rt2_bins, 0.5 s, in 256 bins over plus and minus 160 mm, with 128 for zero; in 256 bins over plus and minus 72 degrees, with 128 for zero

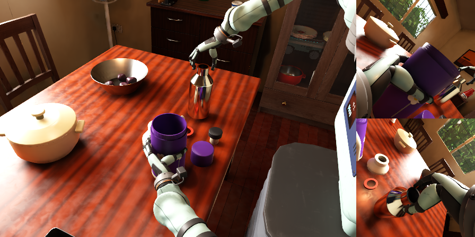R 457 -432 227, 0 0 -100, 96 29 0, 55, tips 13 5 105, 18 73 106, 3 73 105. L 447 -105 128, -3 -100 3, -100 3 0, 81, tips 13 13 102, 18 -97 98, 4 -98 100. Base. Camera 227 407 674, 28 -73 -63, -92 -38 4

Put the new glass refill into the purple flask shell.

0 128 128 124 128 128 128 129 128 132 128 128 123 128 128 122 128 128 128 128 128 128 128 0 128 128 128 128 128 128 128 128 128 128 128 128
